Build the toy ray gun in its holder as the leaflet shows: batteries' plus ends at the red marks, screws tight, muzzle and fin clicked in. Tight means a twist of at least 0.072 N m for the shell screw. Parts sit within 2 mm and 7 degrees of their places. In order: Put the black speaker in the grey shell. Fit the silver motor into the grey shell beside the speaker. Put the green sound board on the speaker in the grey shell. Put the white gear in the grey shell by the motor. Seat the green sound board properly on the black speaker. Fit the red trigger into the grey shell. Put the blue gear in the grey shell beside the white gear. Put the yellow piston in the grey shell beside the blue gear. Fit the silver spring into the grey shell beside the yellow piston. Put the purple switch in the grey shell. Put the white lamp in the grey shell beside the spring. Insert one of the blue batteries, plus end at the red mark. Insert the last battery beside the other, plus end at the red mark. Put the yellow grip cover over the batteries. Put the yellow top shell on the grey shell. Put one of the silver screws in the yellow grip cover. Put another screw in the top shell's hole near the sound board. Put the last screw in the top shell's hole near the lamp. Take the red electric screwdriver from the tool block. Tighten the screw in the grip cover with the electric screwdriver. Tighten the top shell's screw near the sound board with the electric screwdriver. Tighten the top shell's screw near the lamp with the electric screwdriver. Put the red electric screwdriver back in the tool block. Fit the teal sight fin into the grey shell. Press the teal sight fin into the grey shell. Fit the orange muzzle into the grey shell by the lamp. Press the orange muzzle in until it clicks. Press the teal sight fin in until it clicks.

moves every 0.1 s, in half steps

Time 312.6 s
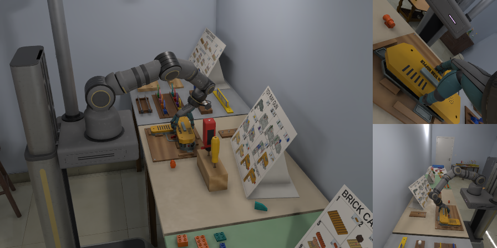C528 R495712642501600500402501481068t513499605i520581606m505579605e481624597

R503510501501496504500
R503518501500494507500
R503518501
R500510500499496503500
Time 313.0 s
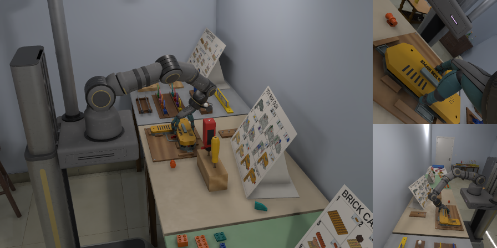C528 R495715643498600500402498478068t513499605i520581606m505579605e481627598

hold
hold
hold
R502502499
R502506499
